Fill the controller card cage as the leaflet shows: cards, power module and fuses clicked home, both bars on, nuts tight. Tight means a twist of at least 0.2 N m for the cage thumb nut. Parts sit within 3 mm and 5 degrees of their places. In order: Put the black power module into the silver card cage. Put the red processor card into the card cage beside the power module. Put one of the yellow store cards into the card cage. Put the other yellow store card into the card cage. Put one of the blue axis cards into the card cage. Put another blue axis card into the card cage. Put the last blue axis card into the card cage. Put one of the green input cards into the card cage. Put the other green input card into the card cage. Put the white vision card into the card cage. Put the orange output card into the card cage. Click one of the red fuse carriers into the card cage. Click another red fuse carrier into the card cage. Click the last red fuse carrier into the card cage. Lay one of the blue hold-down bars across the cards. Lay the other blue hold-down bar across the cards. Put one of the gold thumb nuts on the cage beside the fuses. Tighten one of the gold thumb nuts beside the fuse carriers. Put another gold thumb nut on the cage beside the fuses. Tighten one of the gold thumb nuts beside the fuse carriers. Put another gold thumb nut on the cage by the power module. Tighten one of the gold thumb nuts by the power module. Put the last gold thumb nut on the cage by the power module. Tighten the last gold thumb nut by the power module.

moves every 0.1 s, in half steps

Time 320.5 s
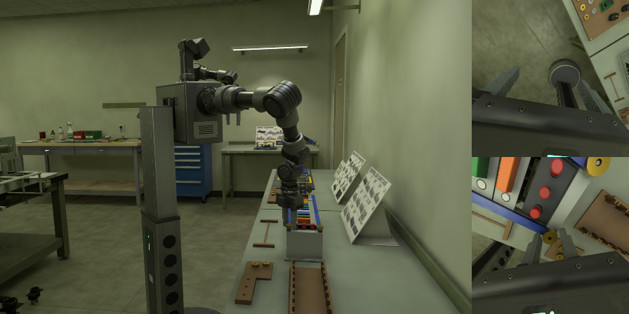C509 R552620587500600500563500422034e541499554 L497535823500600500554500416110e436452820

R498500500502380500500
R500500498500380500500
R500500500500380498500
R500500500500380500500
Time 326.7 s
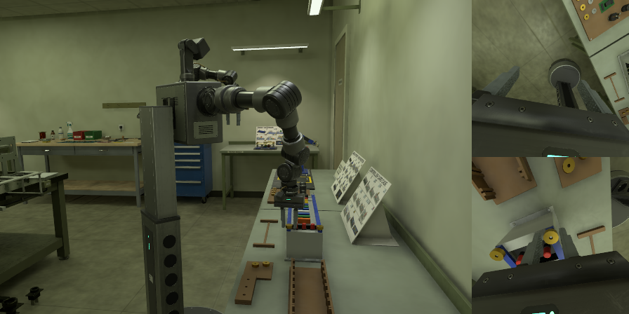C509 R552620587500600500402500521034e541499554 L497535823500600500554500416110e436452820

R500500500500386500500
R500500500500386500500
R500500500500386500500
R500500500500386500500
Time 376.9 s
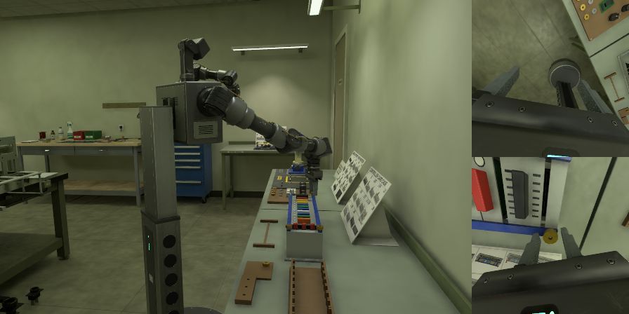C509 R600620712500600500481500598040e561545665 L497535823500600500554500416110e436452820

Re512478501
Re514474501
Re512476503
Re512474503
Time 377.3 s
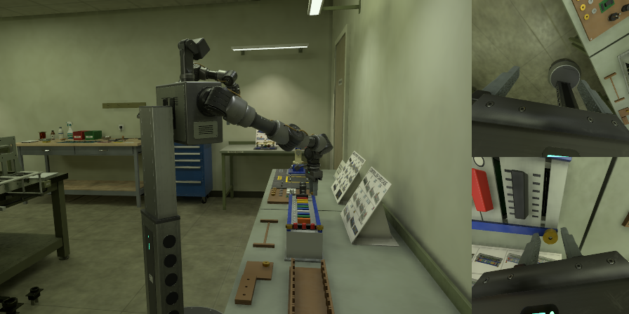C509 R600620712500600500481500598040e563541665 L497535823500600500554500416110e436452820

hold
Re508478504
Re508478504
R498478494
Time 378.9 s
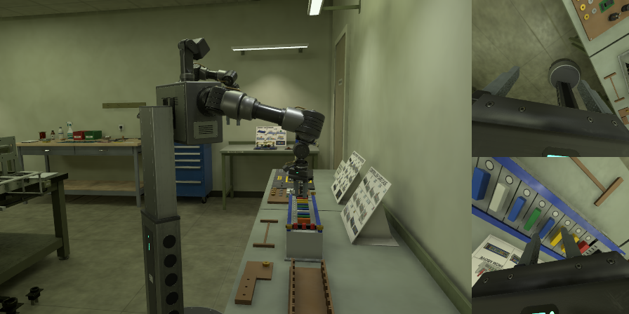C509 R574610660500600500433500575040e574523606 L497535823500600500554500416110e436452821

R447500392500468500500
R445500391500468500500
R445500391500466502500
R445500391500468502500
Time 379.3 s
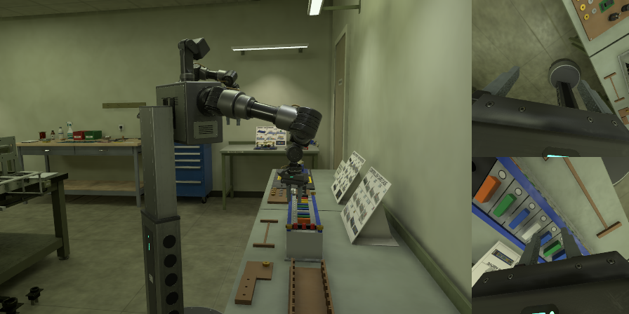C509 R563610639500600500418500558040e566520585 L497535823500600500554500416110e436452821

R445500391500468500500
R445500391500468500500
R445500393500468500500
R445500391500468500500
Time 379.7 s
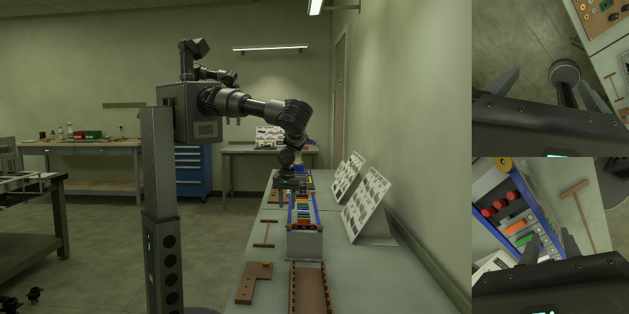C509 R552610617500600500408500538040e553513566 L497535823500600500554500416110e436452821

R445498391500468500500
R447498390500468500500
R447498390500466500500
R444500389500466500500e417430446
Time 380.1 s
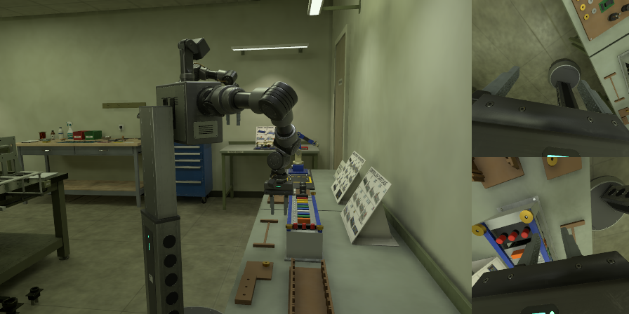C509 R542610595500600500401500517040e537500551 L497535823500600500554500416110e436452821

R445500391500468500500e418436456
R445502393500468500500
R445504393500468500500
R453522402500470500500
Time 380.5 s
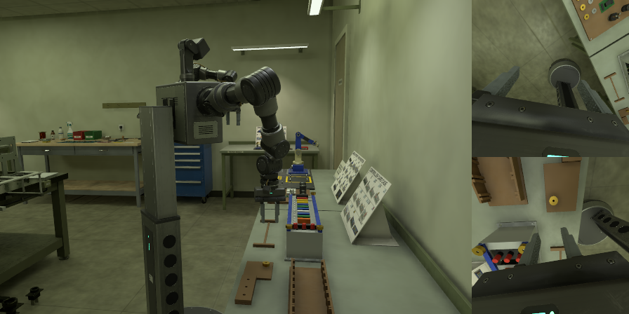C509 R531611574500600500400500495040e523488544 L497535823500600500554500416110e436452820

R467560432500478500500
R484594463500488500500
R495614486
R502612496
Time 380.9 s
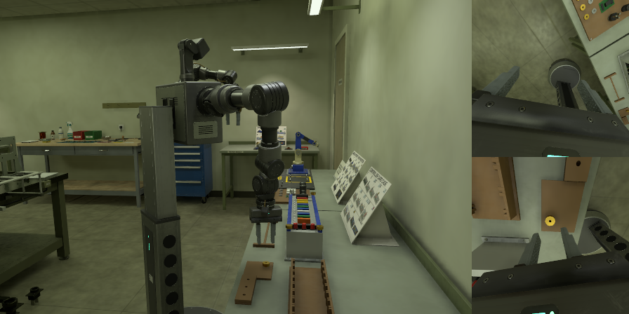C509 R528630567500600500401500487040e530497547 L497535823500600500554500416110e436452820

R500596502
R498568502
R496532500
R498508500
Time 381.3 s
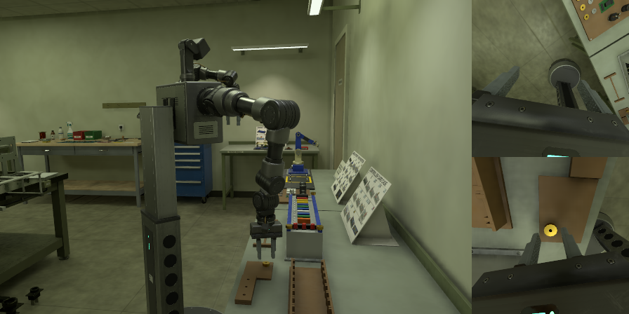C509 R527642567500600500401500488040e539511553 L497535823500600500554500416110e436452820

hold
hold
R500514500
R500528500
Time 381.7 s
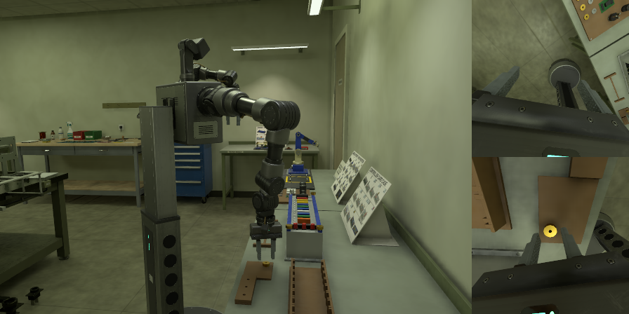C509 R527643567500600500401500488040e539511554 L497535823500600500554500416110e436452820

R500536500e509536514
R500532502e500534508
R498520500
hold
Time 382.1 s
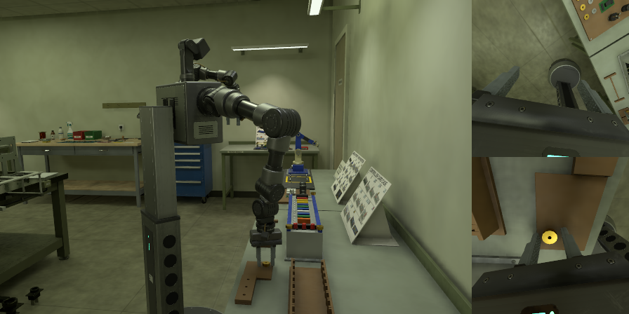C509 R527649567500600500401500488040e540518556 L497535823500600500554500416110e436452820

hold
R500500500500500500461
hold
R500500500
hold
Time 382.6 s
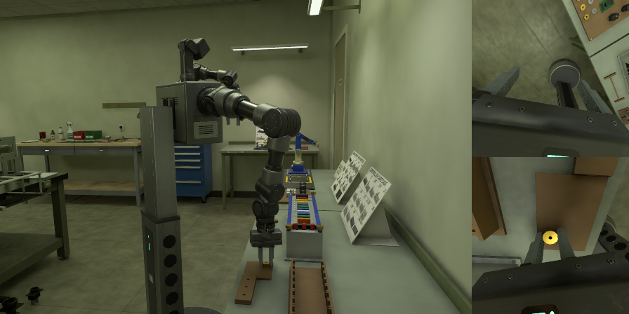C509 R527649567500600500401500488025e541518556 L497535823500600500554500416110e436452820

hold
hold
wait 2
R500468500
R500436500
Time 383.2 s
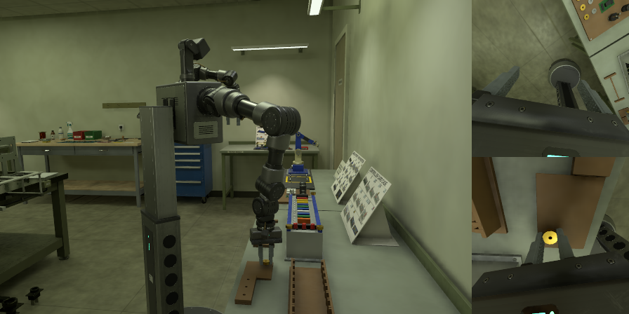C509 R527645567500600500401500488024e540516555 L497535823500600500554500416110e436452820

R500406500
R498392502
R500382506502498500500
R503384514502494500500
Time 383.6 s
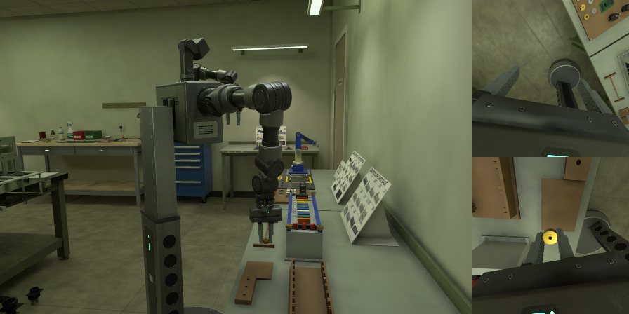C509 R527624567500600500401500487024e532496548 L497535823500600500554500416110e436452820

R512400539502480500500
R521422567500464500500e472458491
R529454593500450500500e504504502
R533478607500442502500e535540512
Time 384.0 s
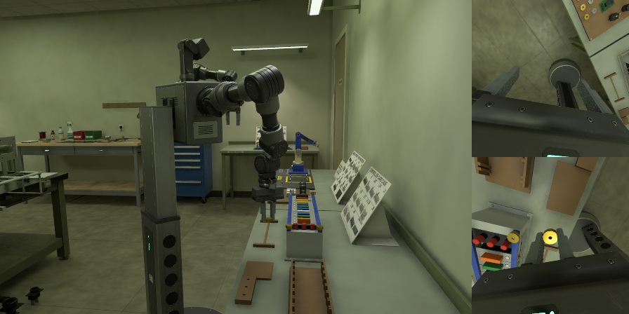C509 R531610581501600500408501462024e526486546 L496535823500600500554500416110e436452820

R534496612500440502500e553566521
R536500614500438500500
R534502612500440500500
R534500612500440500500
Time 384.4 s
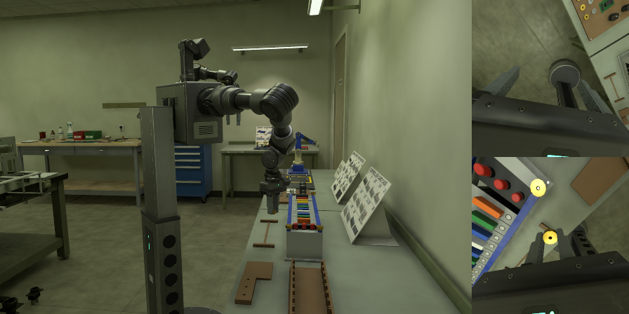C509 R538610604500600501431500427024e538501552 L497535822500600500554500416110e436452820

R534500614500440500500
R534500614500440500500
R534500614498440500500
R534500612498440498500e583560610
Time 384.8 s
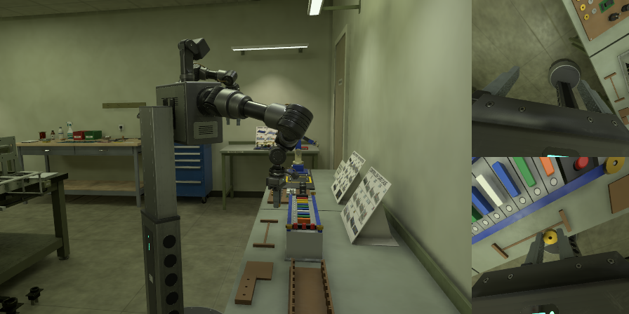C509 R545610626499600500466500406024e554517567 L497535823500600500554500416110e436452820

R534500614500438498500e582534620
R532500613500440500500e578508624
R532500613500440500500e572490629
R534498612500440500500e564476631
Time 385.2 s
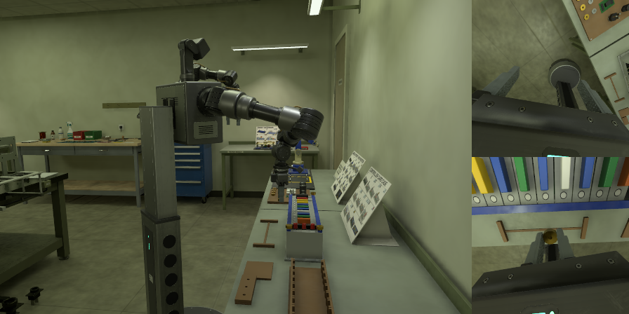C509 R551610649500600500508500400024e569521592 L497535823500600500554500416110e436452820

R534498612500440500500e552472628
R533498610500440500500e540470624
R531500611500440500500e528478621
R531500611502440500500e517486609
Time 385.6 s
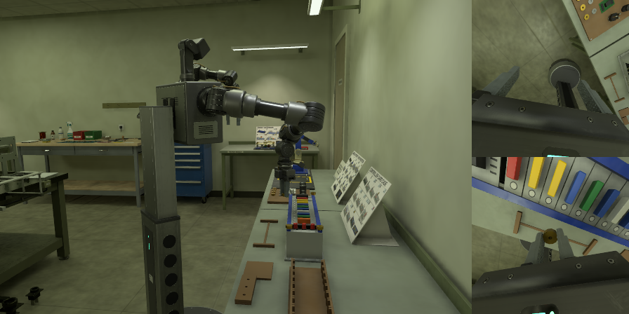C509 R558610671499600499548500412024e578516617 L497535823500600500554500416110e436452820

R532498613502440500500
R534498612502440500500
R534498612500440500500
R534500612500440498500
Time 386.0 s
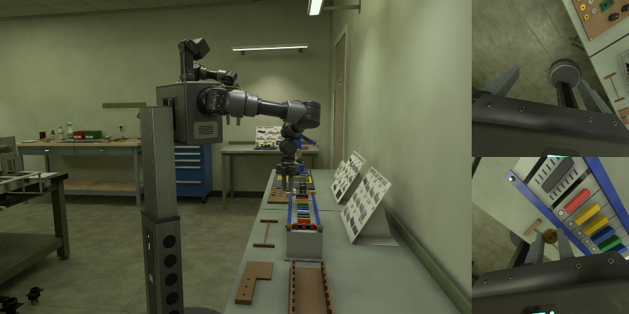C509 R565610693499600499579500439024e579514638 L497535823500600500554500416110e436452820

R532498613502440498500
R531500609502442500500
R526498591502450500500
R521498569500462500500
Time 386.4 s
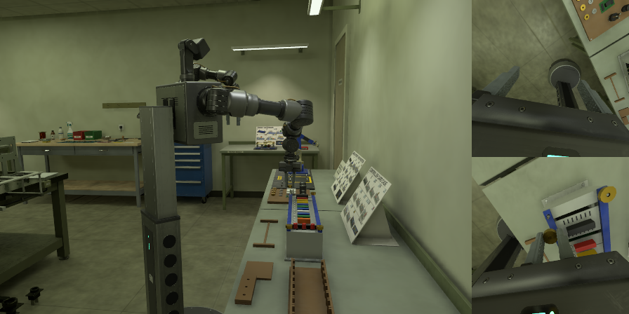C509 R571610713499600500596501472024e575513658 L497535823500600500554500416110e436452820

R512498539500478498500
hold
hold
R500500496502500500500
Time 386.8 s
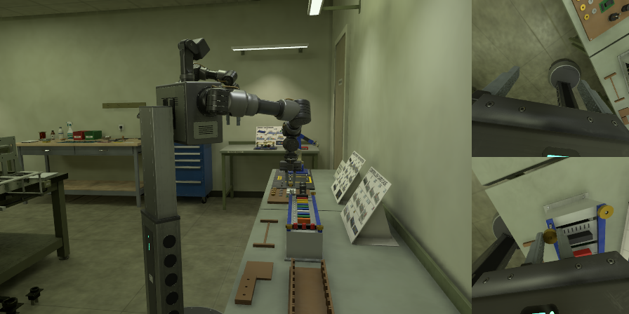C509 R572610717500600500598500479024e574512663 L497535823500600500554500416110e436452820

R500500498
hold
R500510500
R500526500
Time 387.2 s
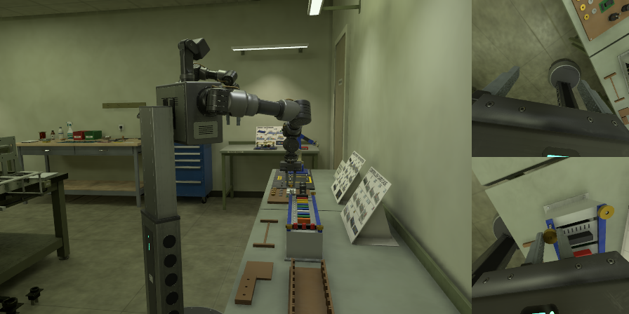C509 R572611717500600500598500479024e574513663 L497535823500600500554500416110e436452820

R500536500
R500530500
R500522500
R500518500
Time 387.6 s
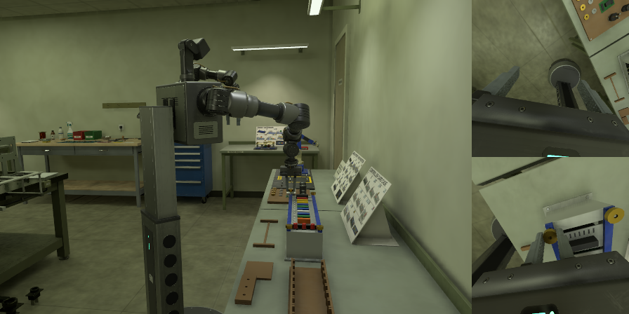C509 R572617717500600500598500479024e573517664 L497535823500600500554500416110e436452820

R500514500
hold
hold
hold
R500506500500502500500
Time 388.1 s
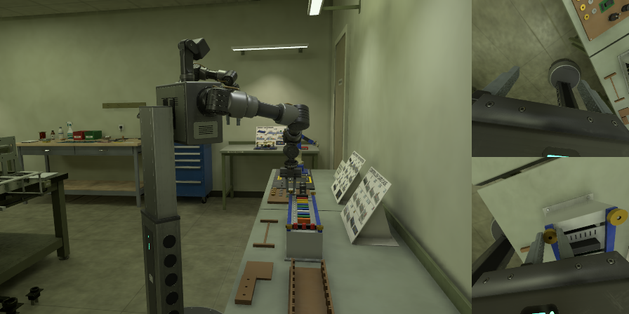C509 R572618717500600500598500479024e572518664 L497535823500600500554500416110e436452820

R500512500500512500500
R500510500500548500500
R500504500500586500500
R500504500500612500500e498522492
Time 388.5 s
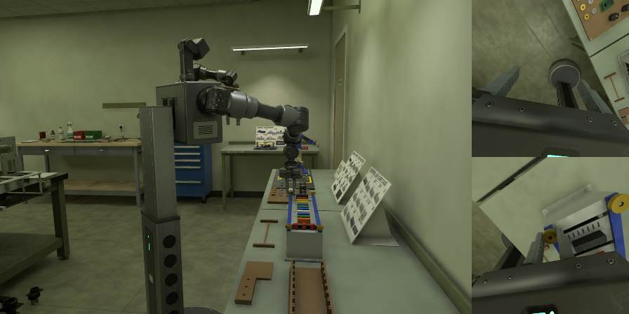C509 R572619717500600500587500451024e572521664 L496535823500600500554500416110e436452820

R500504500500620500500
R500504500500622500500
R500504500500622500500
R500504500500622500500e496520494
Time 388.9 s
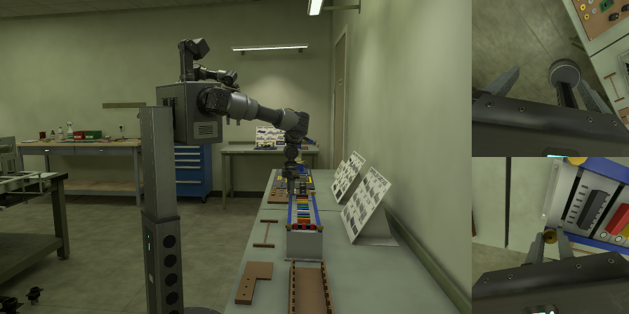C509 R572619717500600500524500403024e571526662 L497535823500600500554500416110e436452820

R500504500500622500500e496514496
R500504500500622500500e500498498
R500504500500622500500e500500500
R500504500500622500500e500500500
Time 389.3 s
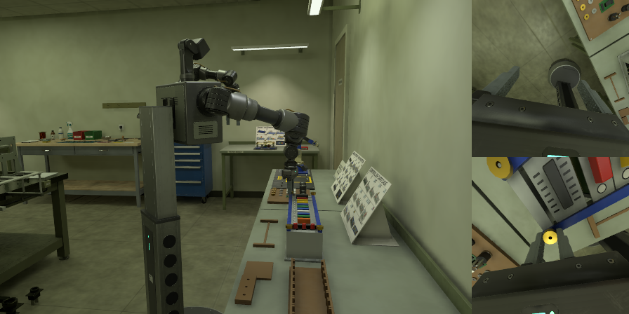C509 R572619717500600500445500417024e571526662 L497535823500600500554500416110e436452820

R502504500500622500500e498506498
R502504500500622500500e498504500
R500504500500622500500e498504500
R500504500500622500500e500500498
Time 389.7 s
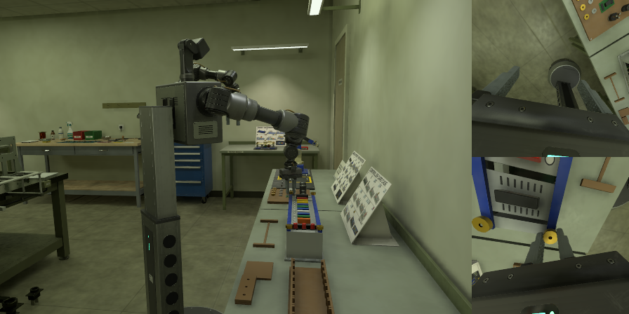C509 R572619717500600500401500484024e571527662 L496535823500600500554500416110e436452820

R500504500500622500500e500498500
R500504500500622500500e500500500
R500504500500622500500e500500500
R500504500500622500500
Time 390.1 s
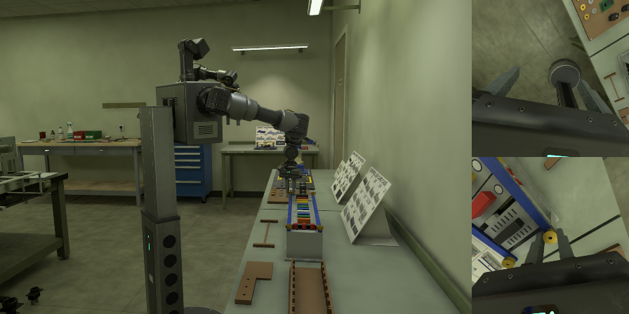C509 R572620717500600500422500562024e571527662 L497535823500600500554500416110e436452820

R500504500500614500500
R500504500500576500500
R500504500500534500500
hold
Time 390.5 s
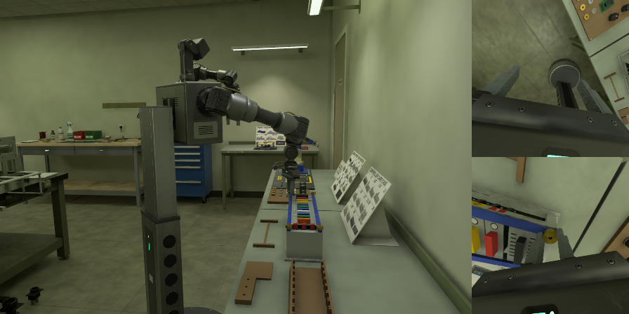C509 R572620717500600500465500594024e570530661 L497535823500600500554500416110e436452820

hold
hold
R500502500500500500510
R500500500500494500500
R500500500500456500500e504484502
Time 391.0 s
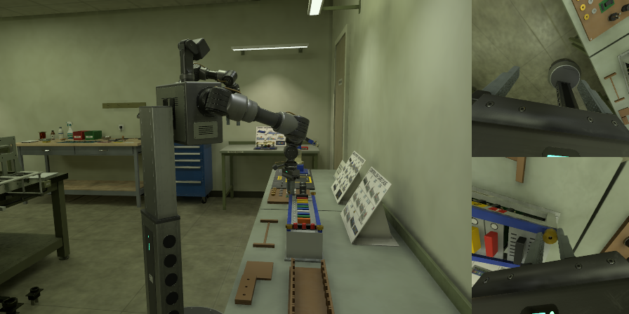C509 R572620717500600500462500593033e570530661 L497535823500600500554500416110e436452820

R500500500500414500500
R500498500500388500500
R500498500500384500500
R500498500500384500500e504472508
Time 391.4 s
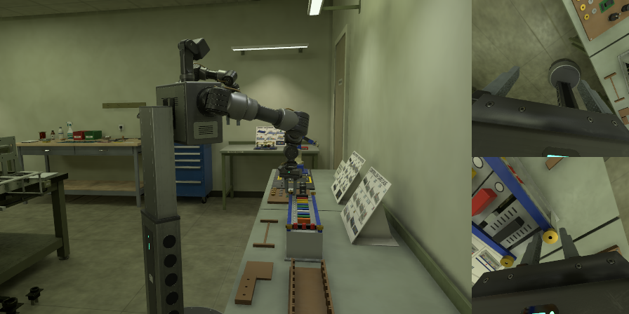C509 R572619717500600500410500543034e571525662 L497535823500600500554500416110e436452820

R500500500500382500500
R500500500500382500500
R500500500500384500500e503472514
R500498500500382500500
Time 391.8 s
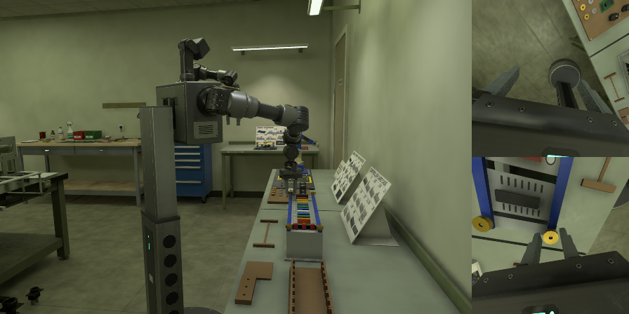C509 R572620717500600500407500464034e572520664 L497535823500600500554500416110e436452820

R500498500500382500500
R500500498500384500500e501468514
R500500500500384500500
R498500500500382500500
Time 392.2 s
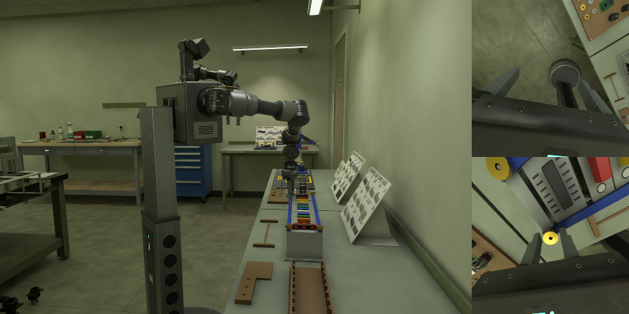C509 R572620717500600500461500408034e572514668 L497535823500600500554500416110e436452820

R498500500500382500500
R500498500500382500500
R500500500500384502500e498492504
R502498500500384500500
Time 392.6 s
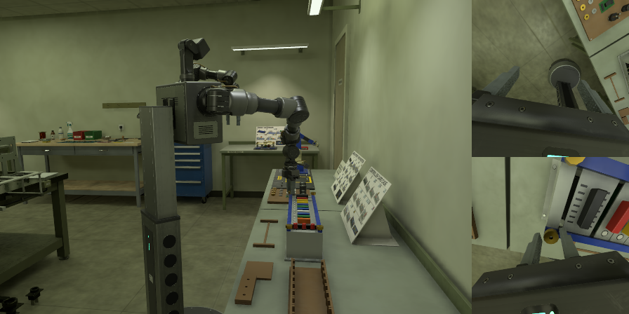C509 R572619717500600500540500408034e571509670 L497535823500600500554500416110e436452820

R500502498500384500500e500502498
R500498500500384500500e502506494
R500502498500384500500
R500500500500382500500e500500498
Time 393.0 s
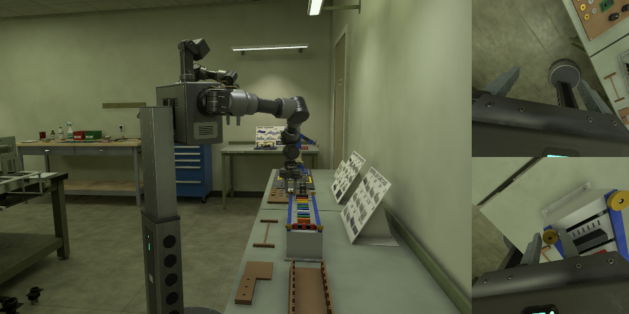C509 R572620717500600500594500465034e571510670 L497535823500600500554500416110e436452820

R500498500500382500500e500500498
R498500498500382500500e500500500
R500500500500382500500e500500498
R500500500500384500500e500500500
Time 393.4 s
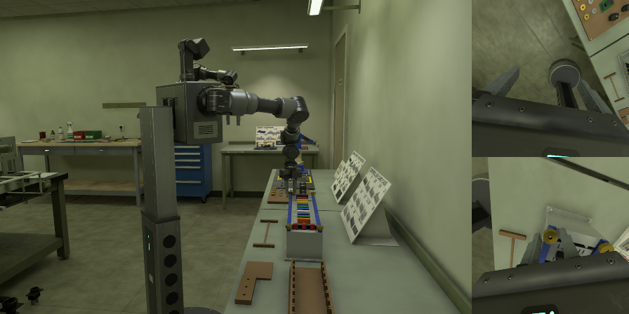C509 R572620717500600500590500543034e571510670 L497535823500600500554500416110e436452820

R500500500500392502500e500498498
R502498500500426500500
R500500500
R500500500500494500500
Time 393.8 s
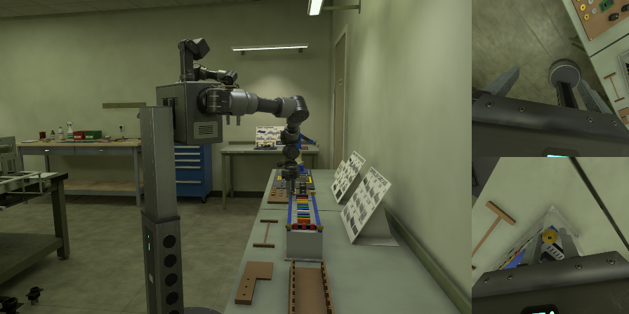C509 R572619717500600500564500577034e571509671 L497535823500600500554500416110e436452820

R498500498500500500466
R500500498
hold
hold
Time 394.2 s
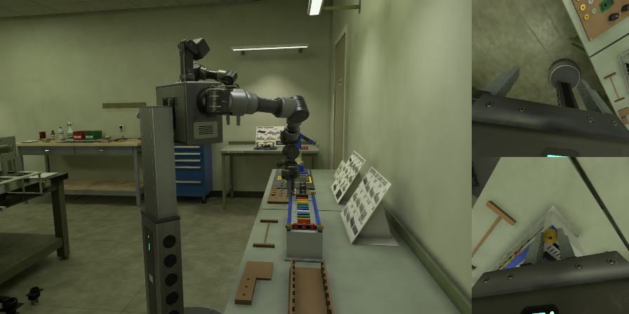C509 R572619717500600500564500577026e571509670 L497535823500600500554500416110e436452820

R500500500
hold
R500500500500508500500
R500500500500546500500
R500500500500588500500
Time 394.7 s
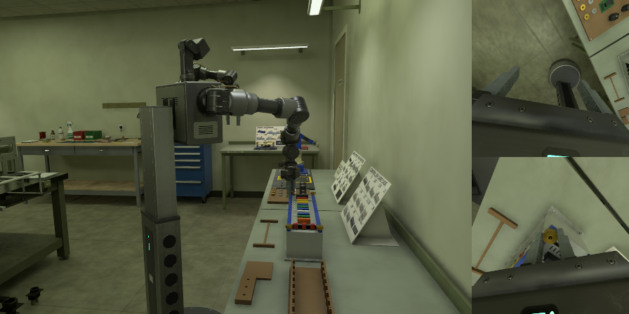C509 R572619717500600500578500563026e571510670 L497535823500600500554500416110e436452820

R500500500500614500500
R500500500500620500500
R500500500500622500500
R500500500500622500500
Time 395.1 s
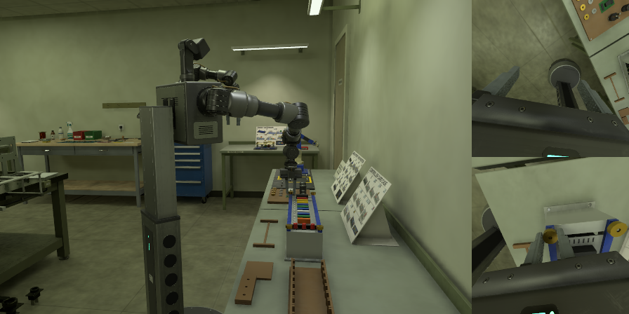C509 R572620717500600499599500486026e572516666 L497535823500600500554500416110e436452820

R500500500500620500500
R500500500502620500500
R500500500502620500500
R500500500500620500500
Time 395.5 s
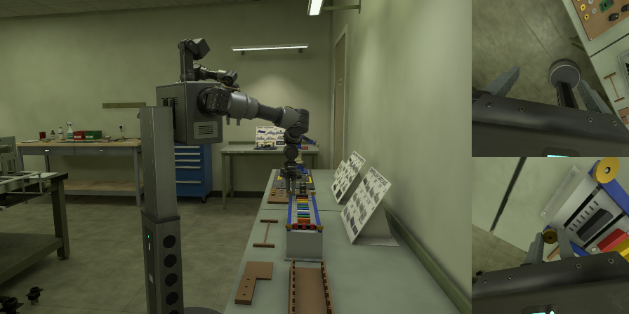C509 R572620717500600500565500424026e572522663 L497535823500600500554500416110e436452820

R502500500500620500500
R502500500500620500500e496522492
R502500500500620500500e498510496
R502500500500622500500e500502496
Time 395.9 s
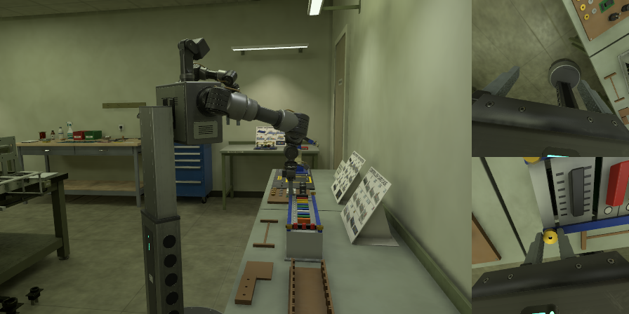C509 R572620717500600500478500402026e571527661 L497535823500600500554500416110e436452820

R502500500500622500500e500498500
R502500500500620500500e500500500
R502500500500620500500e500498502
R502500500500620500500e502494500
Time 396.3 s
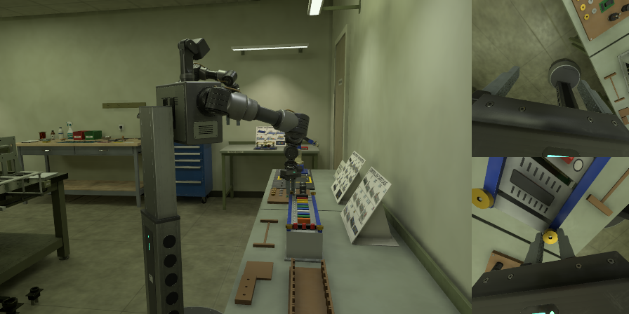C509 R572620717500600500413500450026e571527661 L497535823500600500554500416110e436452820

R502500500500622500500
R502500500500620500500e500500500
R502500500500620500500e500500500
R500500500500620500500e500496504
